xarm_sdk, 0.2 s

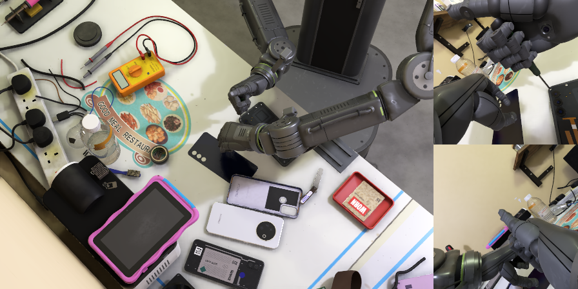R 481 -110 127, 92 39 5, 37 -91 17, 0, tips 59 77 67, 19 36 49, 5 34 44, -10 33 39, -23 30 41. L 509 -135 39, 0 -21 -98, 0 98 -21, 6, tips 13 -26 104, 13 -53 105, 6 -37 63, -8 -34 55, -18 -33 50. Base. Camera 1045 67 1380, -36 -16 -92, -34 94 -3
right.set_servo_cartesian([480.8, -110.1, 126.7, 73.0, -79.7, 129.6])
right.set_gripper_position(0)
right.move_thumb(59.0, 77.5, 67.2)
right.move_index(19.2, 35.5, 49.3)
right.move_middle(5.0, 34.4, 43.6)
right.move_ring(-9.8, 33.3, 39.4)
right.move_little(-23.4, 29.9, 41.1)
left.set_servo_cartesian([508.8, -135.3, 38.6, -167.9, 0.0, 180.0])
left.set_gripper_position(65)
left.move_thumb(12.5, -26.4, 104.1)
left.move_index(12.8, -53.5, 105.4)
left.move_middle(5.5, -36.7, 62.6)
left.move_ring(-8.3, -33.7, 55.3)
left.move_little(-17.6, -33.2, 49.8)
base.move(0.0, 0.0, 0.0)

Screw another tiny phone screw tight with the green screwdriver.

right.set_servo_cartesian([485.1, -119.8, 123.3, 69.3, -79.8, 121.7])
right.move_thumb(54.1, 80.6, 67.1)
right.move_index(18.7, 37.0, 47.0)
right.move_middle(4.7, 36.8, 44.1)
right.move_ring(-10.1, 34.9, 39.0)
right.move_little(-23.6, 30.9, 39.9)
left.set_servo_cartesian([509.2, -135.5, 38.3, -167.9, 0.0, 180.0])
left.set_gripper_position(62)
left.move_thumb(12.5, -26.3, 104.1)
left.move_index(12.6, -52.7, 104.7)
left.move_ring(-8.3, -33.6, 55.3)
left.move_little(-17.3, -33.1, 49.7)
base.move(0.0, 0.1, 0.0)
